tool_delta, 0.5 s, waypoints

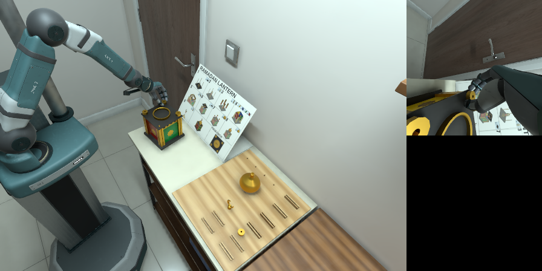R -174 781 946, 40 91 -9, 23 0 97, 22, tips 15 28 125, 24 66 126, 7 64 126. Base. Camera 943, 2 73 68, 100 -3 0

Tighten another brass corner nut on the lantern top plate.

R500499501504510510482t503528489i498483494m499485493 B500500500
